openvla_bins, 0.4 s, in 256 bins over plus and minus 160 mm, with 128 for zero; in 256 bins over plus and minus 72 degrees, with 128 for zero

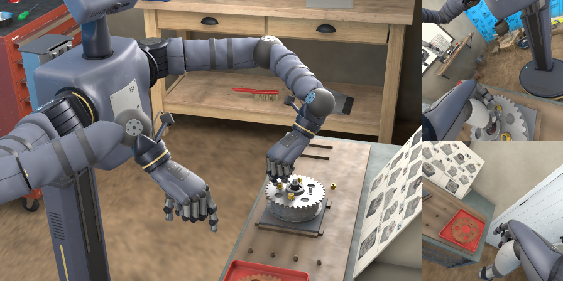R -39 158 1228, 4 88 47, 91 17 -39, 56, tips 15 -1 125, 15 95 126, 6 44 74, -10 40 65, -22 39 59. L 177 101 1587, 4 88 48, 87 -27 42, 4, tips 16 -33 124, 16 -60 125, 6 -44 66, -10 -40 59, -21 -40 53. Base. Camera 1826, -4 -88 -48

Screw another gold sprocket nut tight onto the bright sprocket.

128 128 128 128 128 128 149 128 128 128 128 128 128 128 128 128 128 128 128 128 128 128 128 128 128 126 88 106 29 128 129 128 128 126 128 128 128 132 128 128 132 128 128 131 128 128 128
